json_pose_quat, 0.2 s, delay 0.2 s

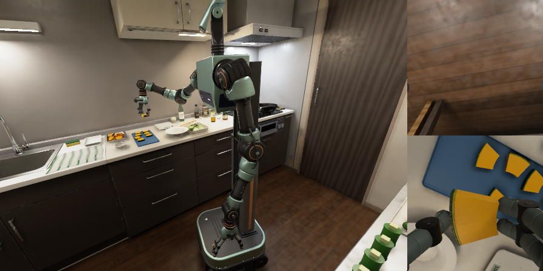R 502 -543 1074, 9 2 -100, 70 -72 5, 42, tips 0 -31 145, 12 29 147, -12 29 147. L 139 315 504, 10 9 -99, -99 4 -9, 126, tips 0 75 145, 12 -74 147, -12 -74 147. Base. Camera 361 851 1359, -22 -91 -36, -96 26 -6
{"right": {"position": [0.502, -0.543, 1.074], "rotation": [0.008, 0.925, 0.376, 0.045], "gripper": 0.042, "thumb": [0.000, -0.031, 0.145], "index": [0.012, 0.029, 0.147], "middle": [-0.012, 0.029, 0.147]}, "left": {"position": [0.139, 0.315, 0.504], "rotation": [0.068, -0.694, 0.716, 0.000], "gripper": 0.126, "thumb": [0.000, 0.075, 0.145], "index": [0.012, -0.074, 0.147], "middle": [-0.012, -0.074, 0.147]}, "base": [0.000, 0.000, 0.000]}

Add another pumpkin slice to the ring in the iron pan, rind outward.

{"right": {"position": [0.487, -0.563, 1.079], "rotation": [0.006, 0.921, 0.389, 0.029], "gripper": 0.027, "thumb": [0.000, -0.024, 0.144], "index": [0.012, 0.025, 0.146], "middle": [-0.012, 0.024, 0.146]}, "left": {"position": [0.140, 0.316, 0.504]}}
